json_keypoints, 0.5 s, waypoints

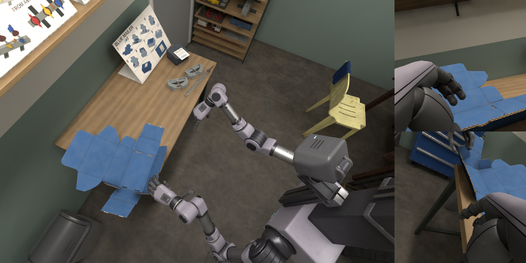R 656 -65 915, 0 2 -100, 3 100 2, 72, tips 15 -12 123, 26 105 125, 5 44 74, -11 40 66, -27 38 60. L 547 323 915, 70 -18 -69, -68 -46 -57, 50, tips 15 -14 124, 23 -79 125, 5 -79 125, -14 -79 122, -35 -80 109. Base. Camera 343 392 1940, 25 -35 -90, -67 -73 10
{"right": {"points": [656.7, -67.0, 1035.2, 654.8, -110.6, 914.3, 658.0, -18.9, 916.1], "thumb": [15.2, -12.3, 123.0], "index": [25.9, 105.0, 124.6], "middle": [5.0, 43.9, 74.0], "ring": [-11.3, 40.0, 66.1], "little": [-27.0, 37.5, 59.6]}, "left": {"points": [462.3, 345.3, 997.1, 522.9, 307.1, 894.6, 570.6, 339.1, 934.9], "thumb": [15.2, -14.2, 124.3], "index": [23.4, -79.4, 125.3], "middle": [5.0, -79.3, 124.7], "ring": [-13.7, -79.5, 121.9], "little": [-35.0, -80.1, 109.4]}, "base": [0.0, 0.0, 0.000]}

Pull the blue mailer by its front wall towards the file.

{"right": {"points": [656.7, -67.1, 1035.2, 654.9, -110.6, 914.4, 658.0, -18.9, 916.1], "thumb": [15.4, -11.7, 123.5], "index": [25.6, 105.0, 124.6], "middle": [5.0, 44.1, 73.5], "ring": [-11.5, 40.1, 65.7], "little": [-27.3, 37.6, 58.9]}, "left": {"points": [499.1, 347.7, 988.8, 554.6, 305.9, 886.8, 596.3, 333.9, 914.1], "thumb": [15.2, -22.3, 124.3], "index": [22.4, -71.2, 125.3], "middle": [5.0, -72.3, 124.7], "ring": [-12.7, -71.3, 121.9], "little": [-33.0, -72.9, 109.4]}, "base": [0.1, 0.2, 0.000]}
